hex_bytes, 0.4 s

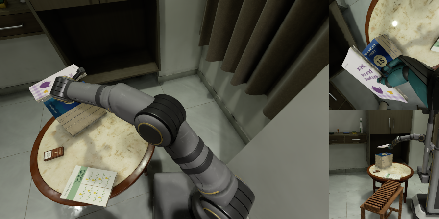R -405 446 448, -72 7 69, 5 100 -5, 2, tips 12 31 104, 19 46 105, 7 46 105. Base. Camera 1230, 0 80 60, 100 0 0

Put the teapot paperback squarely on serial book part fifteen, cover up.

80D8AC80380D7FF810FFF800800800800800800800800800800800800
